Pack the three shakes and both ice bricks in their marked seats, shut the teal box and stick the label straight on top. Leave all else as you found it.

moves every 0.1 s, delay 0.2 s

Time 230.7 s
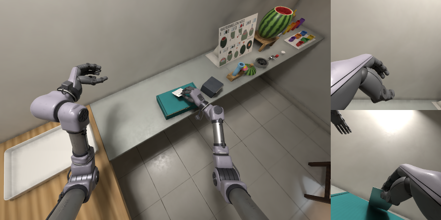C564 R528660352437554556476418552000t515540624i521550625m505552625r488556621l472548609e564646234 L430596338564548560561516422040t515481625i523426626m505426626r487425621l466425609e415641236

R504514492
R503513493
R503512494
R502510495
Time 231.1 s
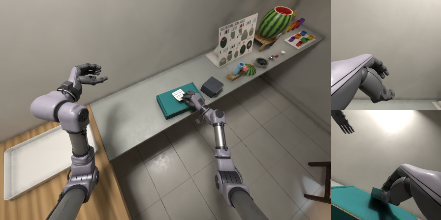C564 R530667348437554556476418552000t515540624i521550625m505552625r488556621l472548609e566647231 L430596338564548560561516422040t515481625i523426626m505426626r487425621l466425609e415641236

hold
hold
R500500500
hold
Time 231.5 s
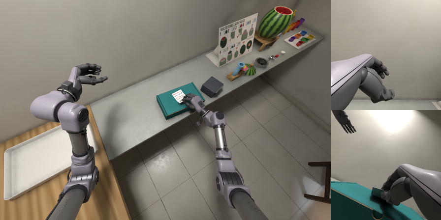C564 R530669347437554556476418552000t515540624i521550625m505552625r488556621l472548609e567647230 L430596338564548560561516422040t515481625i523426626m505426626r487425621l466425609e415641236

R500500500500501500500
R498500499500503500500
R495500498500506500500
R494501497500508500500
R495500497500508500500
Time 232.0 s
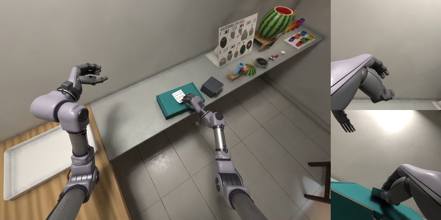C564 R529669347440554559479418553000t515540624i521550625m505552625r488556621l472548609e565648228 L430596338564548560561516422040t515481625i523426626m505426626r487425621l466425609e415641236

R497500498500505500500
R499499500
hold
hold
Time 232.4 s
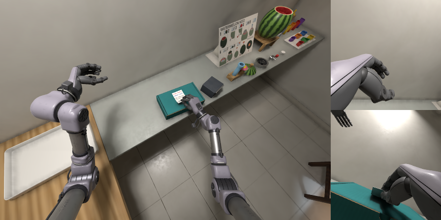C564 R528669346444554563482418555000t515540624i521550625m505552625r488556621l472548609e561650224 L430596338564548560561516422040t515481625i523426626m505426626r487425621l466425609e415641236

Rt501505499i500494498
Rt500502499i500498499m500499499
Rt500499500i500501500m500501500
Rr500501500l500501500
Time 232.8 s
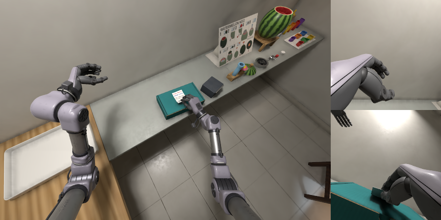C564 R528669346444554563482418554000t515539624i521550625m505552625r488556621l472548609e561650224 L430596338564548560561516422040t515481625i523426626m505426626r487425621l466425609e415641236

Rt500499500i500501500m500501500r500502500l500502500
Rt500499500i500501500m500502500r500502500
Rt500497500i500503500m500504500r500504500l499504500
Rt500492500i501508500m500508500r499506500l499505500
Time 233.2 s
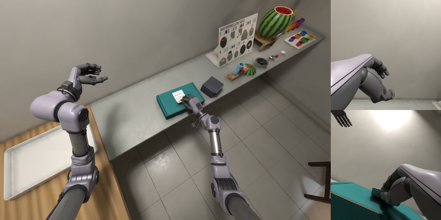C564 R528669346444554563482418554000t515538624i521552625m505553625r488558621l471550609e561650224 L430596338564548560561516422040t515481625i523426626m505426626r487425621l466425609e415641236

Rt500491500i501509500l498509500
Rt500491500r500503501l499506500
Rt500494500r500500501l499507500
R500500500499500499500t500496500i500502500l499505501
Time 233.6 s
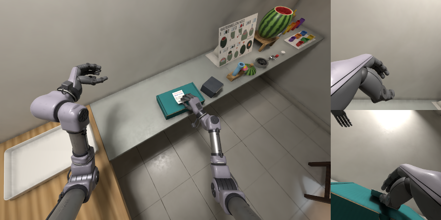C564 R528669346444554563482418554016t515529624i522560625m505561625r488564621l470558609e561650224 L430596338564548560561516422040t515481625i523426626m505426626r487425621l466425609e415641236

R499500501497500498500t500496500i500502500m500502500r500499500l499506501
R499499501494500495500r500501500
R498498502492500492500t500497500i500503500m500503500r500502500l499504500
R498498502490500491500t501498501
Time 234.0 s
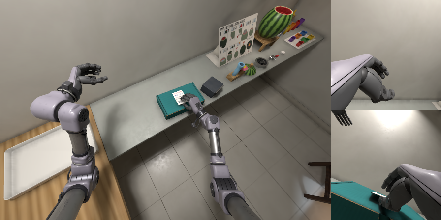C564 R528669347446558560479421558023t515525624i522562625m505563625r488563622l468564610e559650225 L430596338564548560561516422040t515481625i523426626m505426626r487425621l466425609e415641236

R498498503488500490500t501496501i500504500m500504500r500504500l499503500
R497499504487501488500
R497499505487501487500i500503500m500503500r500503500l499503500
R497499504488501489500
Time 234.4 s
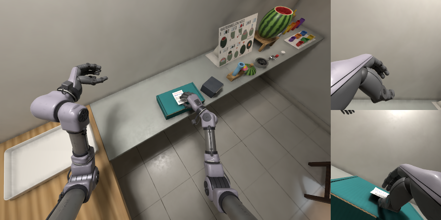C564 R527669348457577548468437571031t515521625i522567625m505567625r487567622l468568610e552649227 L430596338564548560561516422040t515481625i523426626m505426626r487425621l466425609e415641236

R498499503491500492500
R499500501495500495500t500501499
hold
Rt500502499
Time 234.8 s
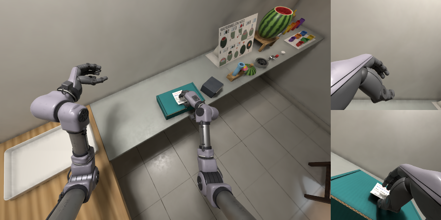C564 R527669348465585539462449577032t515521625i522568625m505568625r487568622l467569610e546647232 L430596338564548560561516422040t515481625i523426626m505426626r487425621l466425609e415641236

Rt500502500
hold
hold
hold
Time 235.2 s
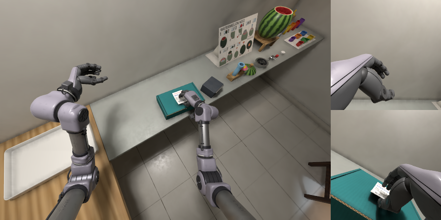C564 R527669348465585539462449577030t515523624i522568625m505568625r487568622l467570610e546647232 L430596338564548560561516422040t515481625i523426626m505426626r487425621l466425609e415641236

hold
R501501501497500497500t499502500i500501500m500501500r500501500l500501500
R500501503493500494500t499500500i500504500m500504500r500504500l499503500
R499501506488500489500t499498501
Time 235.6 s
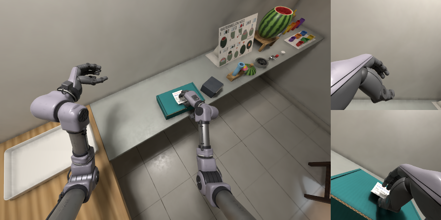C564 R527669348466586538461451578030t516524624i522568625m505568625r487568622l467570610e545647233 L430596337564548560561516422040t515481625i523426626m505426626r487425621l466425609e415641236

R499501508483500485500t499498501
R498502508480500482500t499494500i500504500m500504500r500504500l499504500
R497503508480500481500t499498500i500501500m500501500r500501500l500501500
R497503506480500483500t498495499i500504500m500504500r500504500l499504500
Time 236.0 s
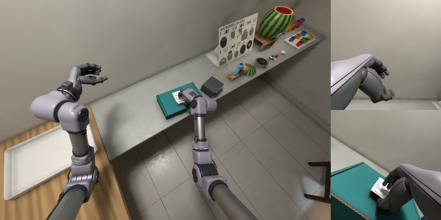C564 R527671350484597517454478586037t516520625i523572625m505572625r487572622l466573610e539641243 L430596337564548560561516422040t515481625i523426626m505426626r487425621l466425609e415641236

R498502504481500485500
R499503502486500489500
R501503500492500494500t498497500
R501503499496500498500
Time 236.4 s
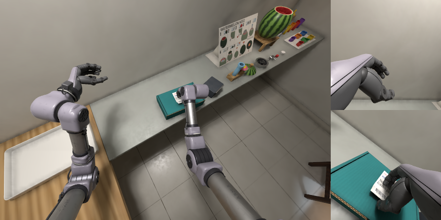C564 R527672351504600491453510588045t516516624i523576625m505576625r487576622l466577610e533631255 L430596338564548560561516422040t515481625i523426626m505426626r487425621l466425609e415641236

Rt498498500
Rt500501500
R501503498t501502500
hold
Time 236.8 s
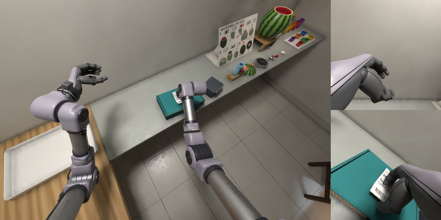C564 R527672351506599488453513587046t514515624i523576625m505576625r487576622l466577610e533629257 L430596338564548560561516422040t515481625i523426626m505426626r487425621l466425609e415641236

R503502494
R505502490
R507502485
R508502482
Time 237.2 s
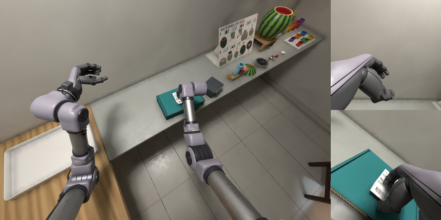C564 R528672349506599488453513587045t515517624i523577625m505576625r487576622l466577610e533631255 L430596338564548560561516422040t515481625i523426626m505426626r487425621l466425609e415641236

R510502481
R510502481i500499501
R509502483
R506503487
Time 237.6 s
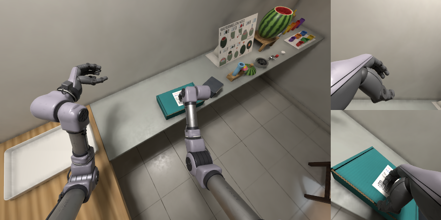C564 R531672342506599489453513588045t515517624i523577625m505576625r487576622l466577610e534636249 L430596338564548560561516422040t515481625i523426626m505426626r487425621l466425609e415641236

R502503496i500497500
R497503505
R494503514i500497499
R491502519
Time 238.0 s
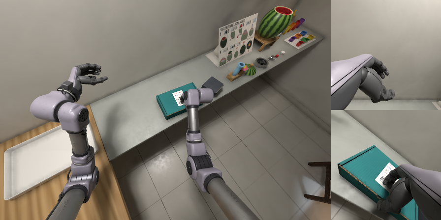C564 R532672340506599488453513587043t515517624i523574626m505576625r487576622l466577610e534637248 L430596338564548560561516422040t515481625i523426626m505426626r487425621l466425609e415641236

R490501522i500504500
R489501523m500501501
R489501522i500505501
R489501522m500502501
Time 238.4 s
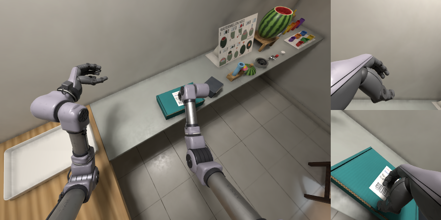C564 R529672349506599488453514587042t515517624i523572625m505575625r487576622l466577610e534631256 L430596338564548560561516422040t515481625i523426626m505426626r487425621l466425609e415641236

R489501523i501506501
R490502522
R492502518i501506500
R494502512m500502500
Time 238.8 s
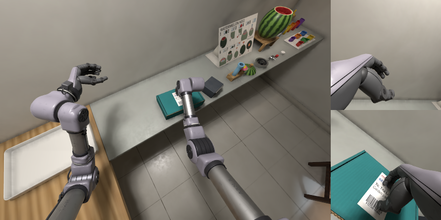C564 R524672358506599488453514587043t515517624i523574625m505576625r487576622l466577610e534622264 L430596338564548560561516422040t515481625i523426626m505426626r487425621l466425609e415641236

R497502506i501506500
hold
Ri500504501m500502501
hold
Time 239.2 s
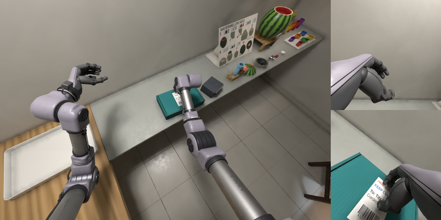C564 R523672362506599488453514587045t515517624i523577625m505577625r487576622l466577610e534618268 L430596338564548560561516422040t515481625i523426626m505426626r487425621l466425609e415641236

R500501499
R500497499m500501500
R502490498t500498500i500505500m500503500r500502500l500502500
R512479494499500498500t500495500i500505500m500505500r499506500l499505500
R525471487497501496500t500491500i501506499m500507499r499509500l498508500
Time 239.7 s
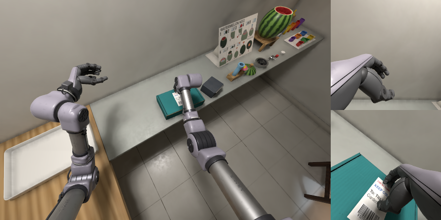C564 R524669361506599488453514587049t515516624i524581626m505579626r487577622l465578610e534619267 L430596338564548560561516422040t515481625i523426626m505426626r487425621l466425609e415641236

R541475478494503495500t500491500m500507499r499509500l498508500
R552485470492504493500i500503500
R556496465491504492500m500502500r500502500
R556502463491504491500
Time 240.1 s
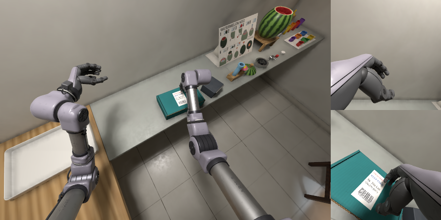C564 R538661353513597481458522588064t515508624i524586625m505586625r486587622l464587610e538624264 L430596338564548560561516422040t515481625i523426626m505426626r487425621l466425609e415641236

R555509462490504491500
R554516463490504491500
R554525466490505491500
R551532470490504491500
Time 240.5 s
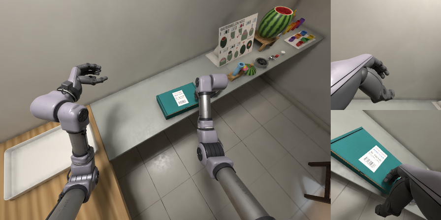C564 R562664337523592468466538586065t515507624i524587626m505587625r486587622l464587610e549632258 L430596338564548560561516422040t515481625i523426626m505426626r487425621l466425609e415641236

R548538474491503491500
R547541477492503492500
R546545478493503492500
R545546480494502493500
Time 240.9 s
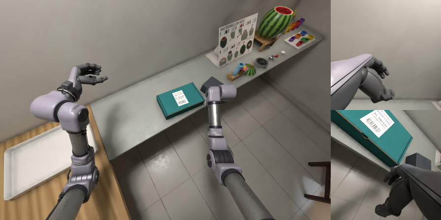C564 R583679325531584455477553582065t515507624i524587626m505587625r486587622l464587610e560637251 L430596338564548560561516422040t515481625i523426626m505426626r487425621l466425609e415641236

R543548481495501493500
R542548482496501493500
R540546482496501494500
R535541483497500495500
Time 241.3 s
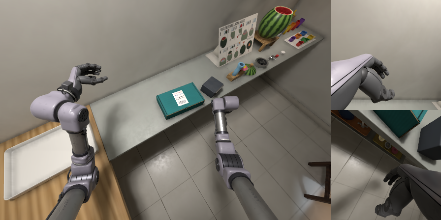C564 R601698316538576447485562577065t515507624i524587626m505587625r486587622l464587610e568639248 L430596338564548560561516422040t515481625i523426626m505426626r487425621l466425609e415641236

R525530487498500496500
R515520491
R507509497500500499500
hold
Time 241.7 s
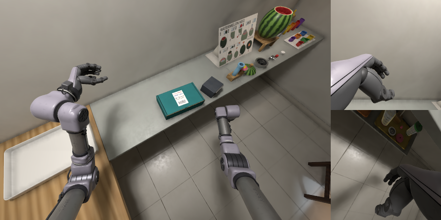C564 R613711310541571444489566575065t515507624i524587626m505587625r486587622l464587610e572637248 L430596338564548560561516422040t515481625i523426626m505426626r487425621l466425609e415641236

hold
R499500500
hold
hold
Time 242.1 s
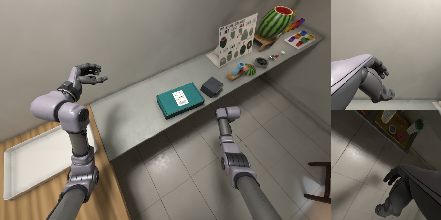C564 R613712310542571444489565575065t515507624i524587626m505587625r486587622l464587610e572637249 L430596338564548560561516422040t515481625i523426626m505426626r487425621l466425609e415641236

hold
hold
hold
hold
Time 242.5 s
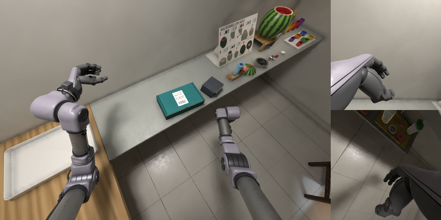C564 R613712310542571444489565575065t515507624i524587626m505587625r486587622l464587610e572637248 L430596338564548560561516422040t515481625i523426626m505426626r487425621l466425609e415641236

hold
hold
hold
hold
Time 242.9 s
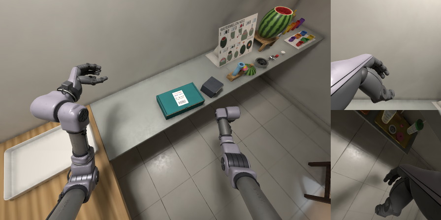C564 R613712310542571444489565575065t515507624i524587626m505587625r486587622l464587610e572637248 L430596338564548560561516422040t515481625i523426626m505426626r487425621l466425609e415641236

done
